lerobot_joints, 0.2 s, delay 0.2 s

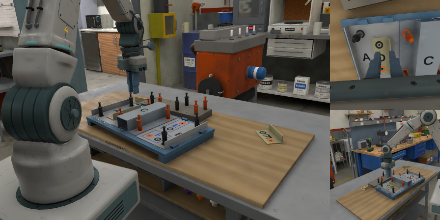R joints -13 23 -1 109 2 49 30, 514 102 988, -1 1 -100, -33 -94 -1, 15. Torso joints 528. Camera -271 -437 1254, 83 44 -35, 45 -89 -5
{"j1.pos": -13.2, "j2.pos": 22.5, "j3.pos": -1.3, "j4.pos": 109.1, "j5.pos": 1.9, "j6.pos": 48.8, "j7.pos": 29.9, "grip.pos": 14, "t1.pos": 528.5}

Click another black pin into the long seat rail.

{"j1.pos": -10.8, "j2.pos": 35.7, "j3.pos": -1.8, "j4.pos": 88.8, "j5.pos": 1.8, "j6.pos": 56.0, "j7.pos": 27.5, "grip.pos": 18, "t1.pos": 528.5}
